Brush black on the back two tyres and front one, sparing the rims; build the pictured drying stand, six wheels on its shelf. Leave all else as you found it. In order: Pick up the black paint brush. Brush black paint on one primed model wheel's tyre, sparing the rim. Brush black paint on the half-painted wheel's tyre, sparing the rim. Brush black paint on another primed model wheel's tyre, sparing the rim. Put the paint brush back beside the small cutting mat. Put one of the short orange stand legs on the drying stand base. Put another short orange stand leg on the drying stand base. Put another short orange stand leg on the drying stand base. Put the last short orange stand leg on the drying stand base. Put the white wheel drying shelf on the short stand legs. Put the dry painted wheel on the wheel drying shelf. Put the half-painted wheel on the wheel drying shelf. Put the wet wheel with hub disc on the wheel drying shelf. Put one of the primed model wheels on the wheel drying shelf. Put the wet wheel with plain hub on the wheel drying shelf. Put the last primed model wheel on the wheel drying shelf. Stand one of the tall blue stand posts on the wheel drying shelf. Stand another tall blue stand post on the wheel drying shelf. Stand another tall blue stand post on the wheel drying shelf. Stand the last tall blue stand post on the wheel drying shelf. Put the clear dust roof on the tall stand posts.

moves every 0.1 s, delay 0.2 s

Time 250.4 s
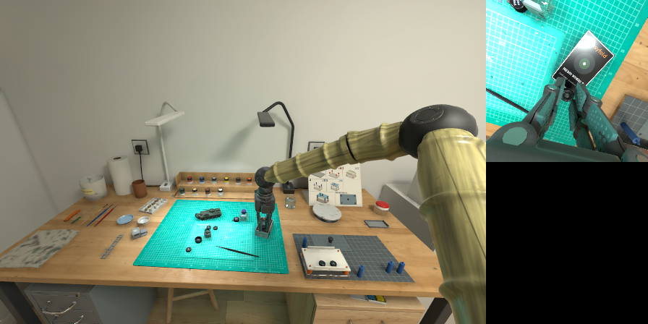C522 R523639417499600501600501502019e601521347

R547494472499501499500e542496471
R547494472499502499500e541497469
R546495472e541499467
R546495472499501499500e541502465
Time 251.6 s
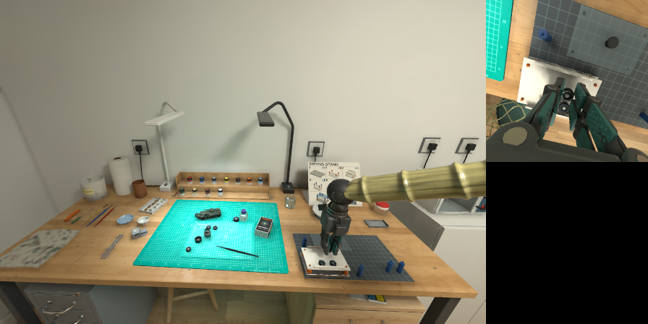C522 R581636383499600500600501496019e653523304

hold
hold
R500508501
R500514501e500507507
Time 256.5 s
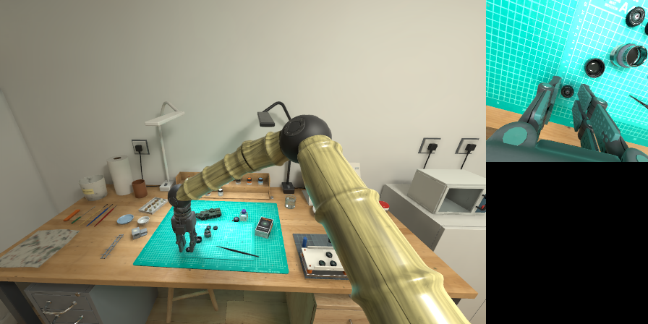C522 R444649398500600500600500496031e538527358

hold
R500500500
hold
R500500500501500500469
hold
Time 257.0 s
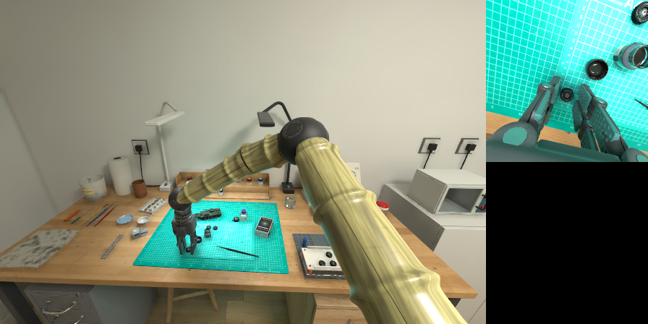C522 R444651398500600500600500496031e537529358

hold
hold
R501499500
R510494498e512497500
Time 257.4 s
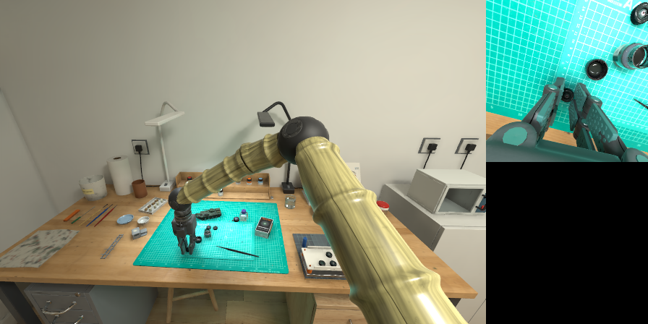C522 R444651398500600501600500496019e537528358

R523490497
R538490496499500500500
R548492495e541485496
R553494493e545485494
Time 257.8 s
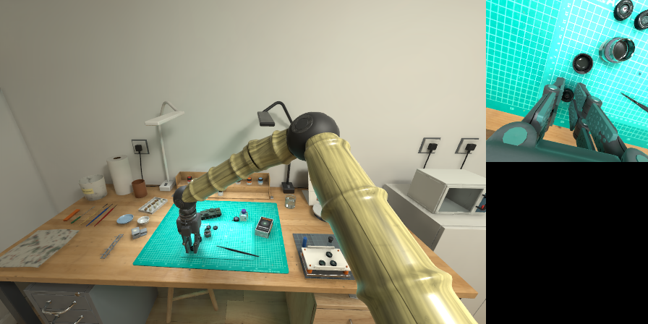C522 R451648397500600501600501496019e542526357

R554494493e544485492
R553493493e544488491
R553493494e545489489
R553494494e544490487
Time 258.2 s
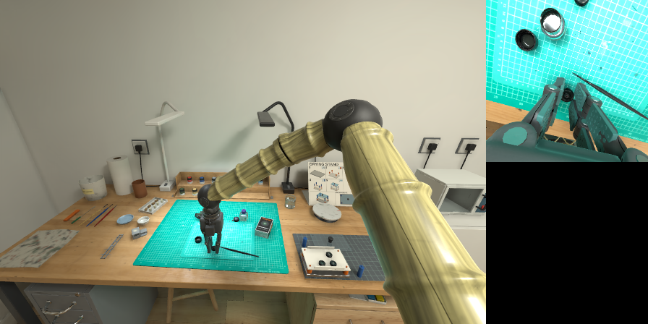C522 R474646394499600501600501496019e561519355

R553494494e545491486
R552493494e545492484
R553493494e545494482
R553494493e545495481
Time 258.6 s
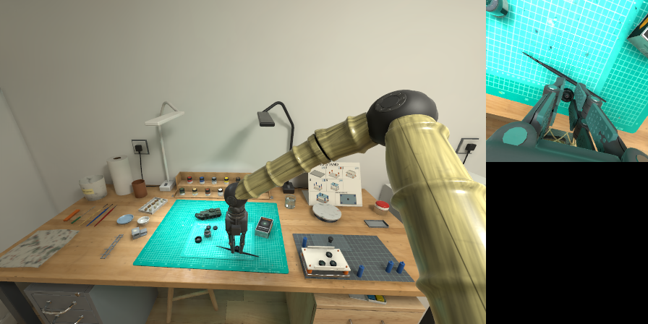C522 R498643391499600500600501496019e582514349

R553493493e545496479
R553493494e544498477
R553494494e544500476
R553494494e544502474
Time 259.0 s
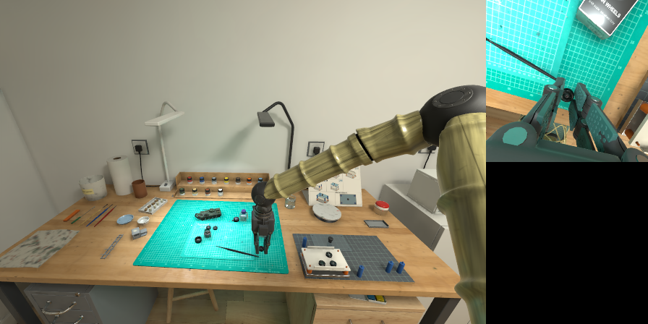C522 R519640389499600501600501496019e603512340

R552493494e543503472
R553493494e543505470
R553493493e542507469
R553494493e541509468
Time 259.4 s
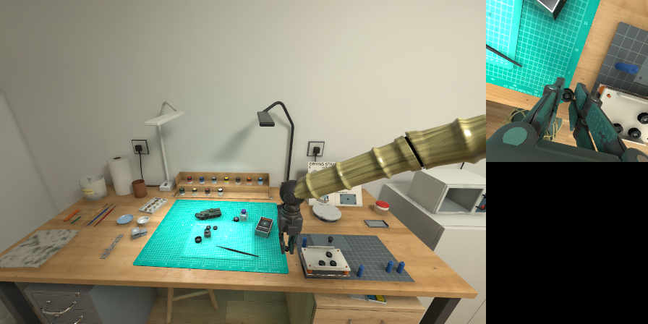C522 R545637386499600501600501496019e623513328

R550495495e537510468
R538500496e526509477
R525505497e515507488
R511504499
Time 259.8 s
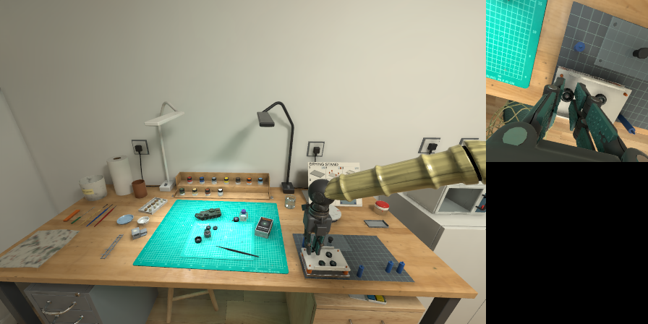C522 R567635383499600501600501496019e642517313

R503501500
hold
hold
R499508501
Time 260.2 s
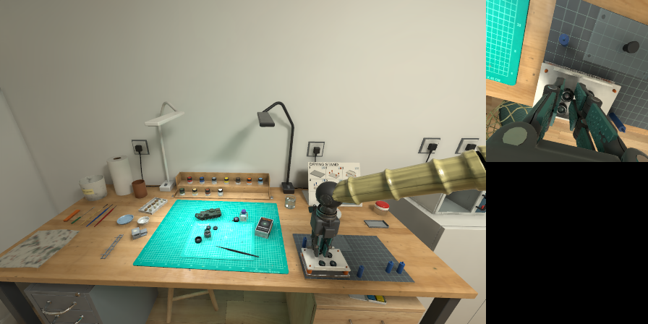C522 R572637383500600501600500496019e646519310

R499515501
R499511501
hold
R500500499
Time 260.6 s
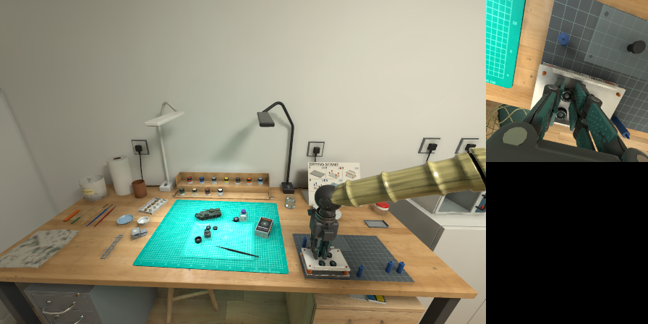C522 R572641383500600500600500496019e645520312

hold
R500500500499500500510
R500500500499500500507
hold
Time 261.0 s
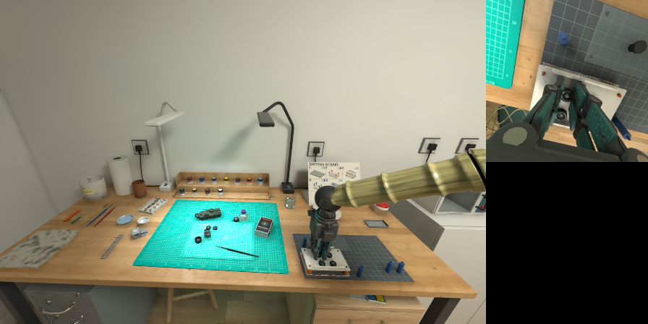C522 R572641383500600500600500496019e645520312

hold
hold
hold
R497487501e502498495
R493475503500499500500e500493494
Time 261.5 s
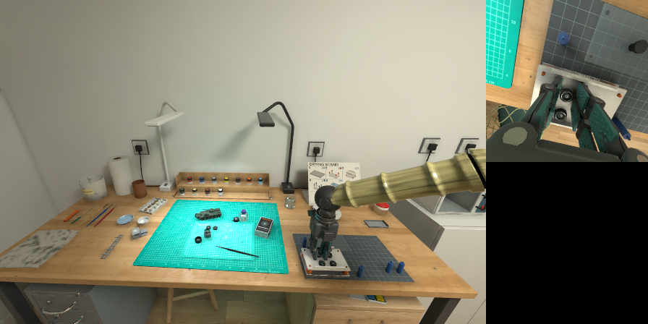C522 R572641383500600500600500496026e645520312

R478480509500495500500e486490509
R461494516500491500500e470491527
R452503521500488500500e462495536
R452505521500488500500e462498536
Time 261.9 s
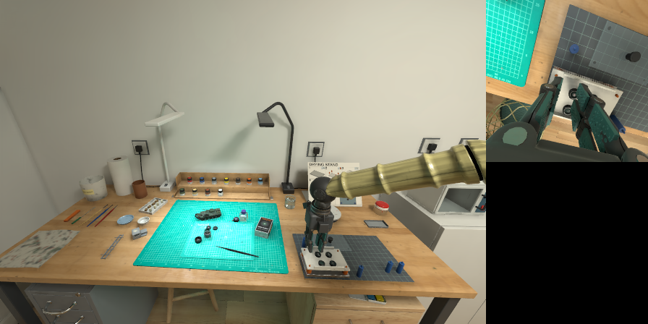C522 R567634385500600500600500500026e642518313

R453506519500488500500e462501535
R453506520501488501500e462503532
R452506521501488501500e462505530
R452506520500489501500e462507529
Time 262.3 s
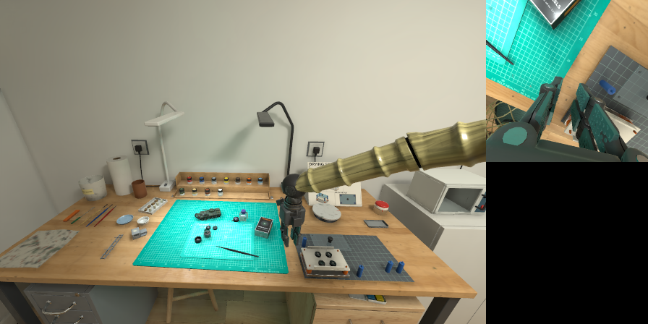C522 R544636395501600500598499520026e625516329

R452506520500489501500e462509528
R452506521501488501500e462510526
R452507521501488501500e461512524
R452507521501488500500e461514523
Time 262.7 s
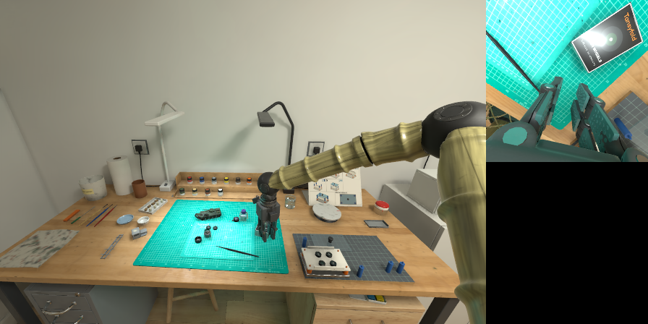C522 R523639404500600499593500537026e608519342

R452506521501488500500
R452506520500488501500
R452506520500488501500e462517518
R453506521501488501500e461519517
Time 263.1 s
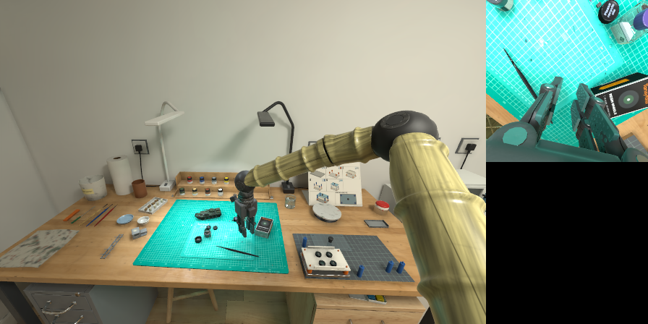C522 R502641413501600499584500553026e589524353

R453506521501488501500e460519515
R454506519501489501500e461519513
R462505516501491500500e467517510
R473503512501493500500
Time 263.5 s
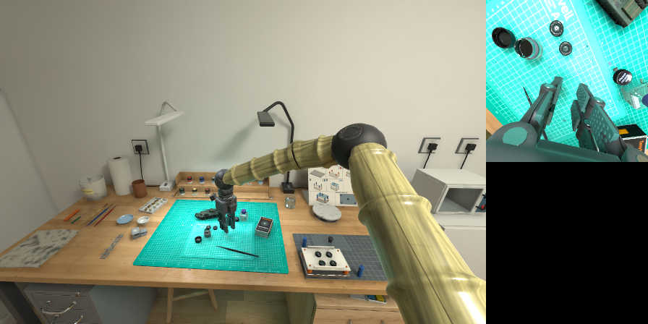C522 R481644422500600499573501568026e571533360

R486502507
hold
R500499500
hold
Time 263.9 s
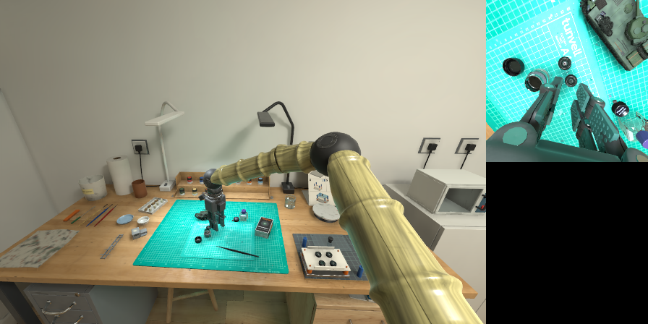C522 R471645426500600500568500574026e560539364

R500500500500498500505
R501502502500492500500
R501505504500487500500
R501512503500489500500
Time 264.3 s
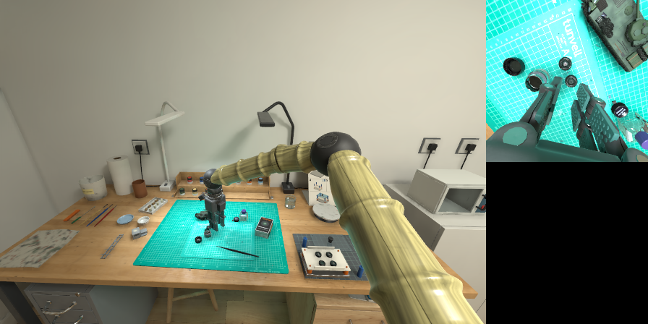C522 R471645427500600500565500576031e560539364

R501516502500493500500
R500511501
hold
hold
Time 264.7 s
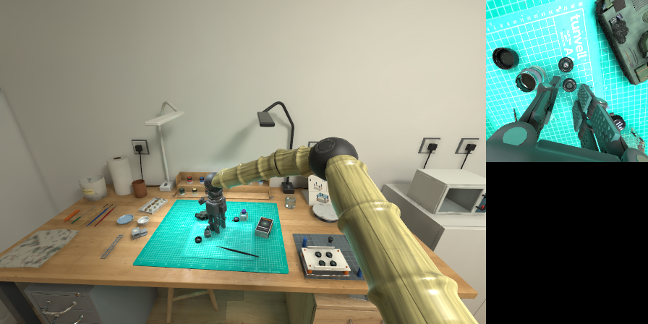C522 R471651428500600500554500584031e560542365

hold
hold
R500500500500499500469
Re503504501
hold
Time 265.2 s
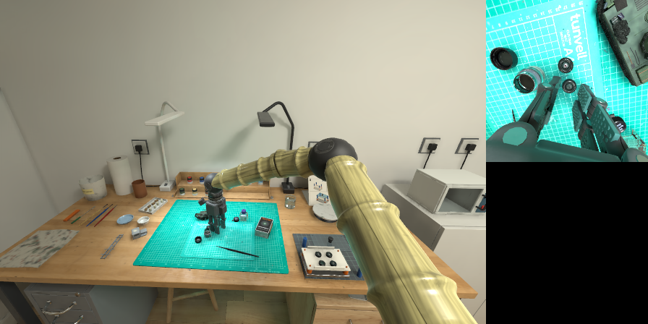C522 R471651428500600500554500584031e560543365

hold
R500493499
R501480499
R512474495500499500500
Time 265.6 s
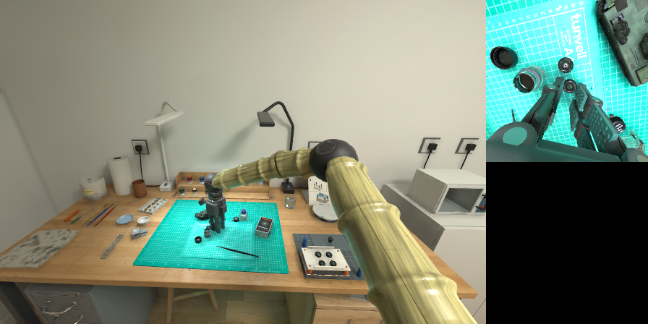C522 R471651428500600500553500585021e560544365

R529478488500497500500
R542487483500495501500e545485490
R547493482499494500500e549491489
R548496481499494500500e547492487
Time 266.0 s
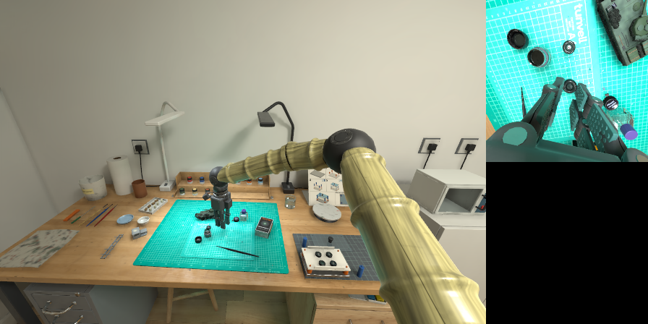C522 R480641424500600501550499586021e567536362

R548497480499494500500e546492485
R548496480499494500500e546494484
R549497481499494499500e545495482
R549498481499494499500e545496480
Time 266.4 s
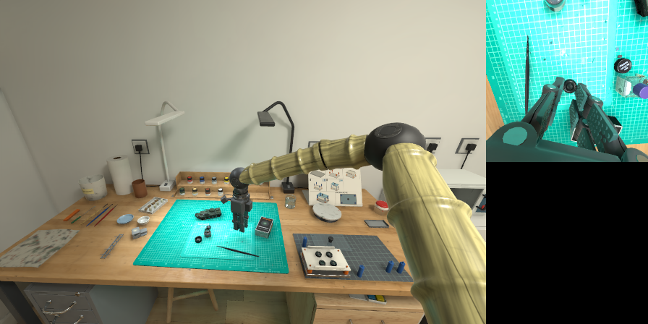C522 R501639416499600501542500591021e589532356

R548497480499494500500e544498479
R548497480499494500500e546500476
R549497480499494499500e545502475
R549497480499494499500e544503473
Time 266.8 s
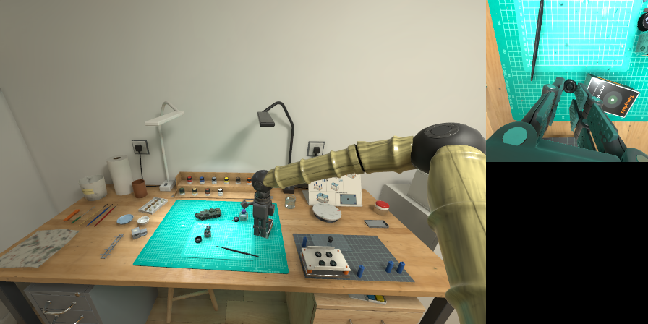C522 R520638408499600501534500594021e610530347

R548497481500494500500e544504470
R549497480500494500500e542507469
R549497480499494499500e543509467
R548497480499494499500e542511465
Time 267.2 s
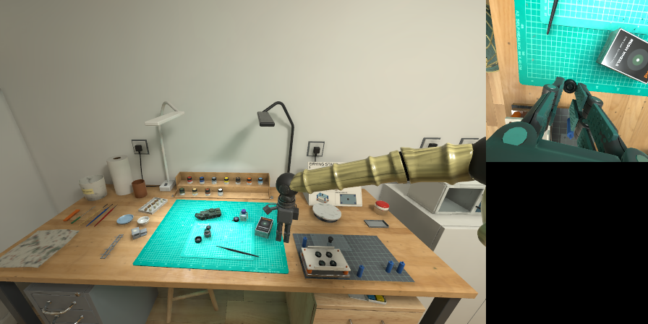C522 R544637399499600501524499597021e630531335

R548497480499494499500e541515463
R549497481499494499500e540518462
R549497481499494499500e539520460
R548497480499494499500e537524458
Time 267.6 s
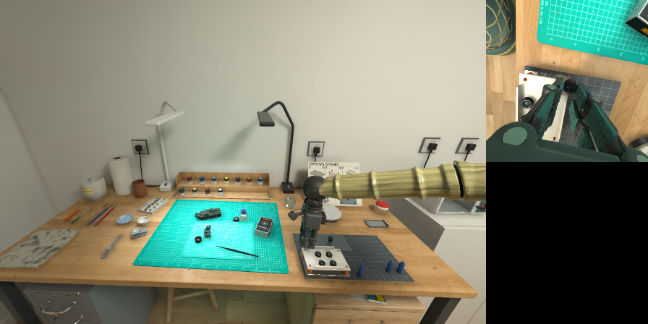C522 R563636391499600501516499599021e650536319

R547497480500494500500
R541500484500495499500
R528505489499497499500
R514507495499498499500
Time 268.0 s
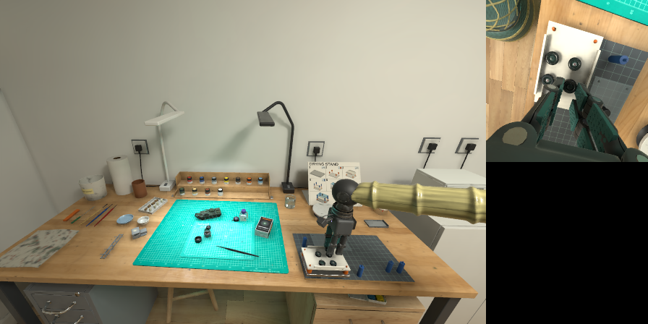C522 R587634381498600501506499600021e667548299

R505504498
hold
hold
hold
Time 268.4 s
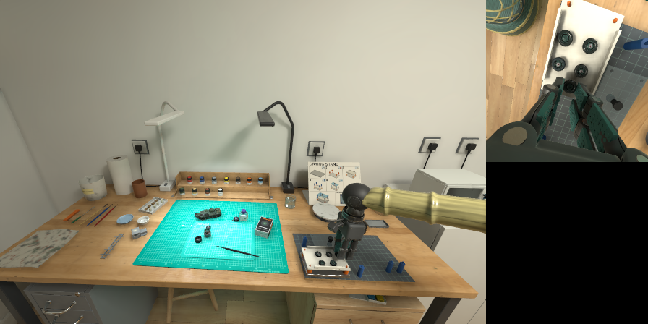C522 R593637379500600500504500600021e672554292

R500508500
R500514500
R500510500
hold
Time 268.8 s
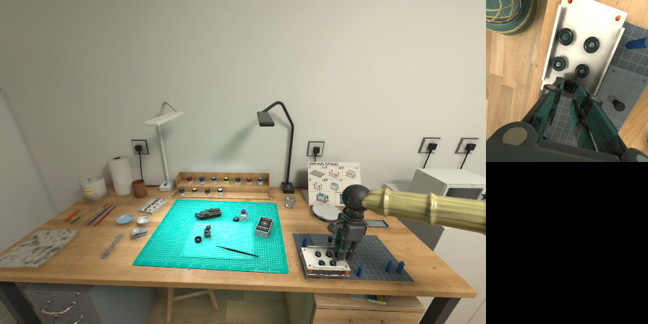C522 R593639379500600500504500600021e672554293

hold
R500501500500500500510
R500501500499500500505
hold
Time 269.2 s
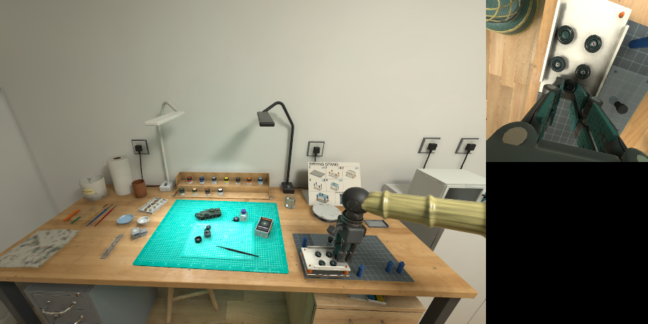C522 R593640379500600501504499600021e672555293

hold
hold
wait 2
R498486500
R495473501
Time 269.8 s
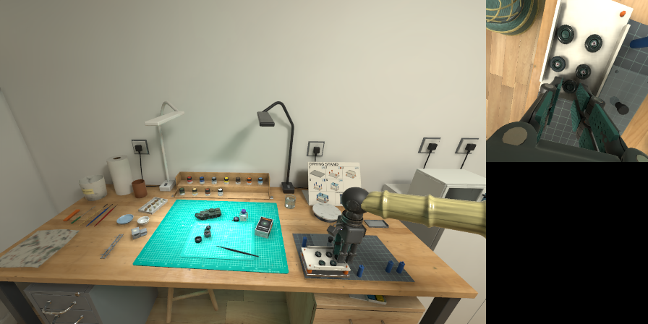C522 R593641379500600500504500600026e671554294

R481474506e490483512
R465483513e478473529
R455494518500500499500e469468539
R451501518e464470543
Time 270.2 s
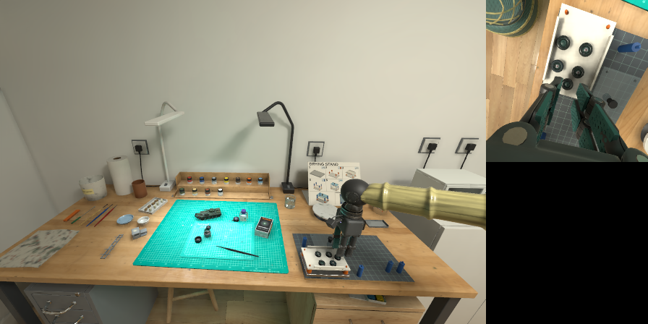C522 R589632381499600500504500600026e669550295

R450504518e462476543
R450504519e461480541
R450505518e460484538
R450504519e460487536
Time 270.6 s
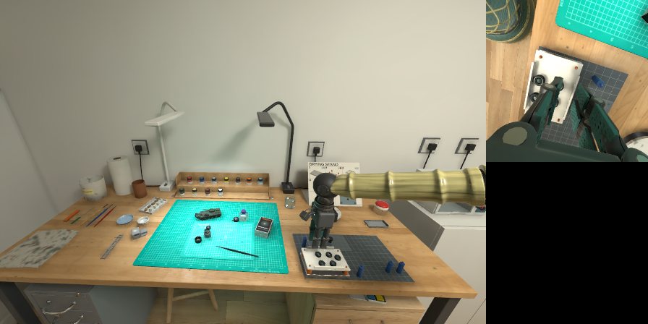C522 R569632389501600500504500600026e654537314

R450504518e459491535
R451504519e458493533
R450505519e458495531
R450504519e457497529
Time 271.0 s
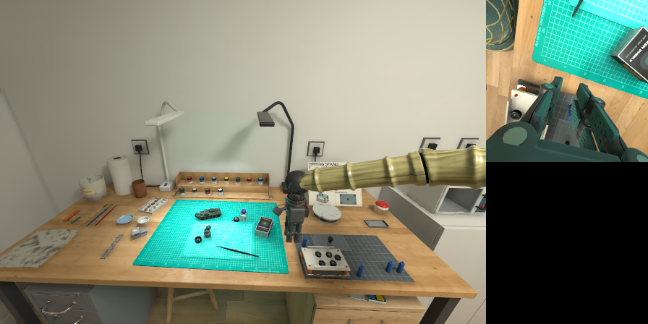C522 R547634397500600499504501600026e635531330

R451504518e457499527
R451504518e456501526
R450504519e456503524
R450505519e455505523
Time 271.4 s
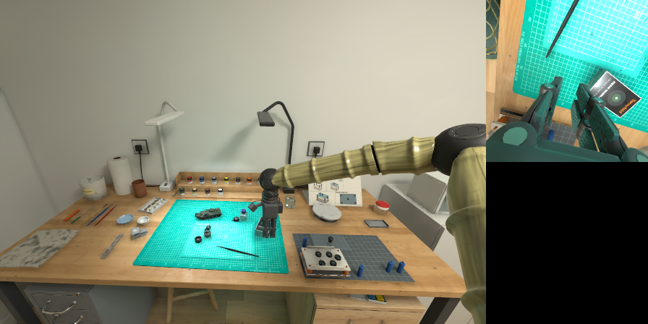C522 R525635405500600499504501600026e615529344

R450505519e455506521
R451504519e456507518
R450504518e456509516
R450504519502500500500e454511515
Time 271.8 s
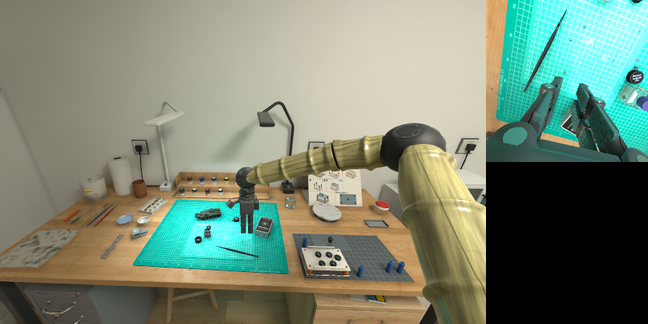C522 R503638413500600499504501600026e594532355

R450504519e453512514
R451504519e453513512
R451504519e452515510
R453504518e454516508
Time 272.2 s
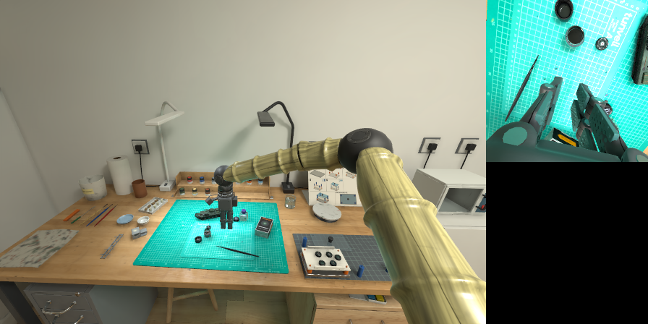C522 R481639421500600500504500600026e573536362

R461503515
R471502511
R485501506
hold
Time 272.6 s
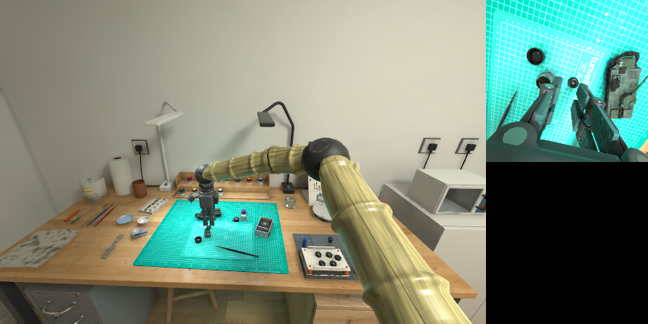C522 R461641429500600499504501600026e553543365

hold
hold
R499510500500500500505
R498520501
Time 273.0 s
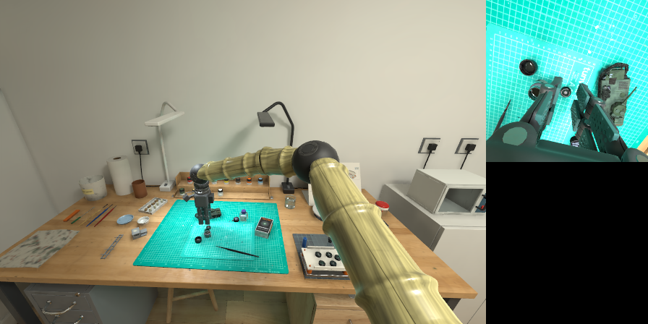C522 R457641431500600500504500600026e549545365

R498523501
R499519500e500513503
R500511499e502509502
Re501502500
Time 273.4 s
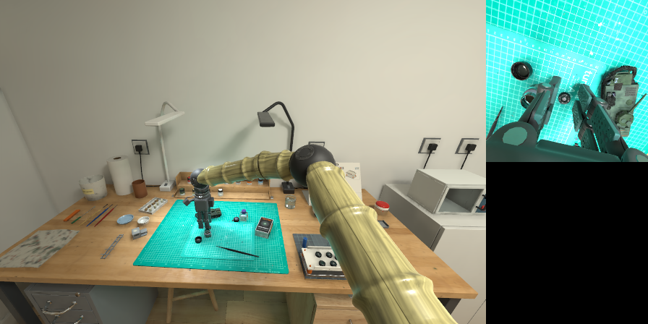C522 R456648431500600500504500600031e547548366

hold
hold
R500500500500500500469
hold
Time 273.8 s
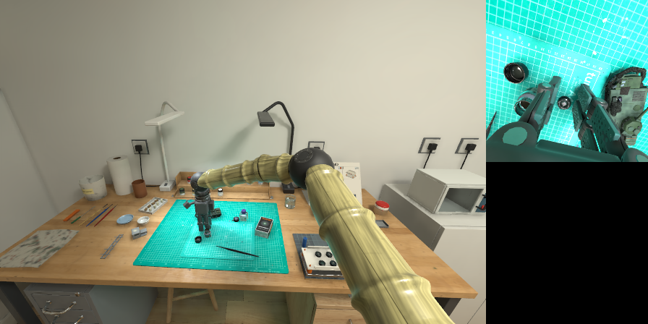C522 R456651431500600500504500600031e548550367

hold
hold
R500498500
R500487500
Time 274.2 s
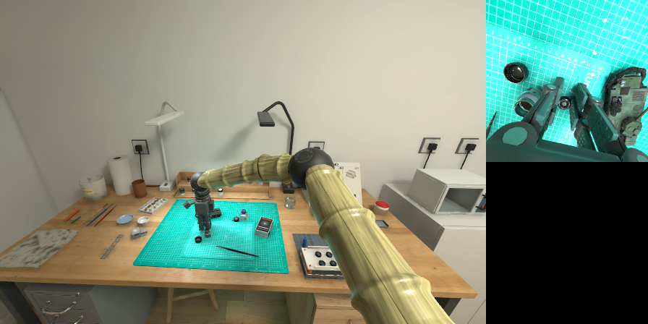C522 R456651431500600500504500600021e548550367

R500474500
R500463499
R502460498e508480494
R514466493e520480494
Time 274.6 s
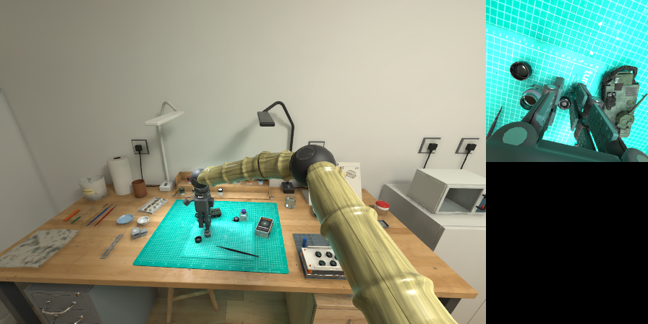C522 R456645431500600500504500600021e548547366

R528475488e532479493
R539487483e543481492
R545499479e547486492
R546504478e547489491
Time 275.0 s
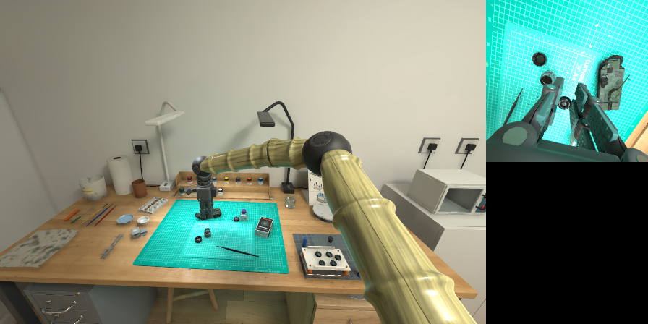C522 R461632429500600501504499600021e557537363

R547503478e547490489
R547503477
R547504478
R547504478e545495485
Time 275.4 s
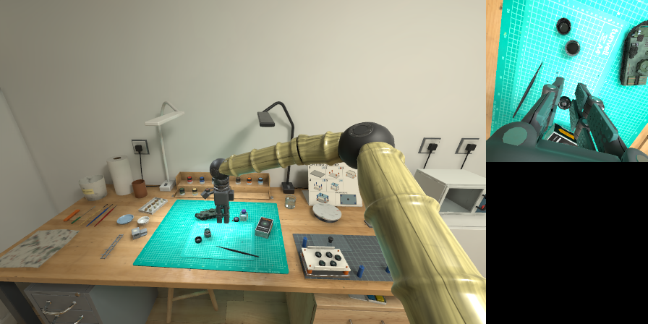C522 R482631418500600501504499600021e578531359

R547503477e546497483
R547504477e545498481
R547504478e544499480
R546503478e544499478
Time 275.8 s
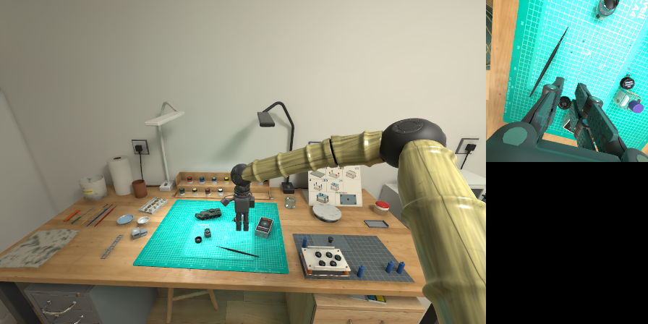C522 R503632408500600501504499600021e598528352

R547503478e543501477
R547504477e543503475
R546504478e542505473
R546503478e542507471
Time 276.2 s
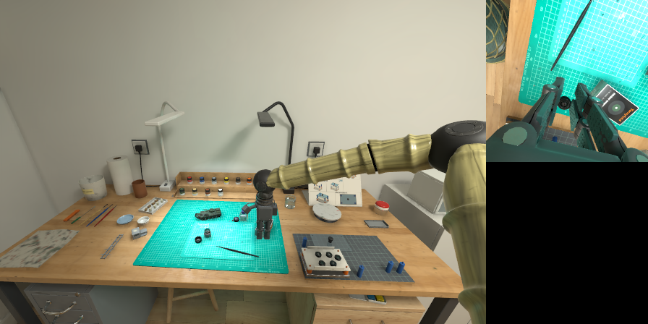C522 R524634399499600501504499600021e618528342

R546503477499500500500e542509469
R547503477e542511467
R545503479e540514467
R537503482e531513472
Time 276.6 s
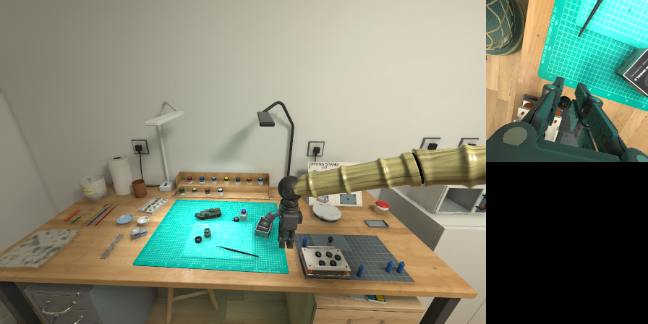C522 R542635390499600501504499600021e637531328

R526502487e522510479
R513501494
R504500498
hold
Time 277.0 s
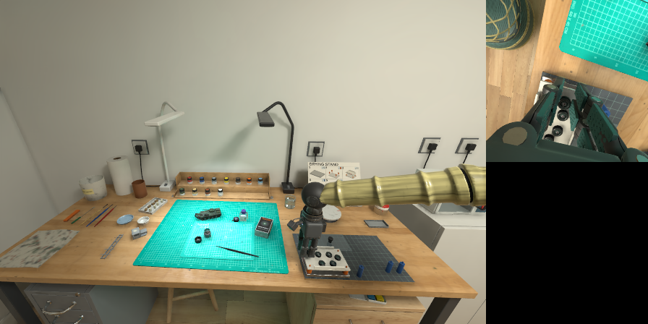C522 R560637381499600501504499600021e652537315

hold
R508501499
R514503498
R511508498
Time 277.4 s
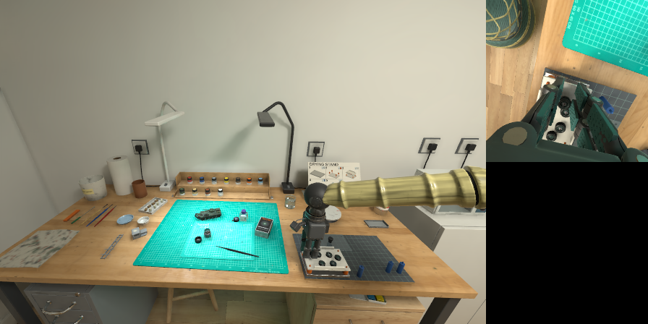C522 R562637381500600500504500600021e653537315

R504512500
R500509500
R500509500
hold
